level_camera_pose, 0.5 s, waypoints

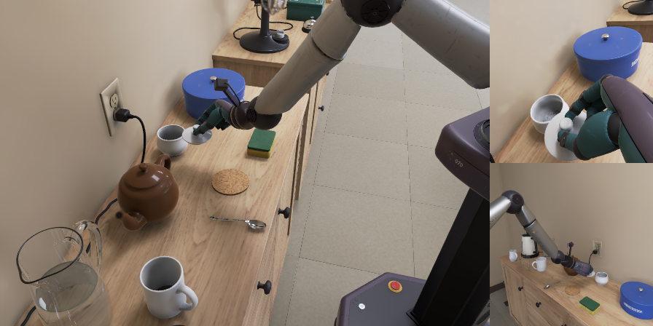R -118 625 891, -75 66 3, 4 0 100, 7, tips 16 32 124, 16 61 126, 7 46 63, -10 43 56, -22 42 51. Camera 750, 0 64 77, 100 0 0
R471656473425566503504500600007t500500500i500500500m500500500r500500500l500500500

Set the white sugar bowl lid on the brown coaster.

R490667456425566503504500600000t501511497i501490497m500499501l501499501
